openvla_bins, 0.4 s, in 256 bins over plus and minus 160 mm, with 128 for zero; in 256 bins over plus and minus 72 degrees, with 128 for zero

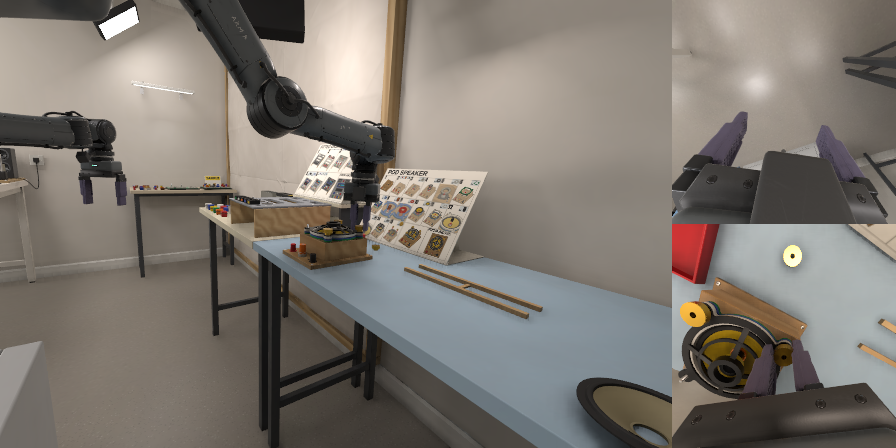R 68 6 878, -5 98 19, 95 11 -28, 24. L -719 -72 949, -4 98 18, 100 4 0, 94. Camera 1055, 4 -98 -18

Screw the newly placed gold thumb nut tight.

128 128 128 125 177 137 1 128 128 128 128 128 128 255
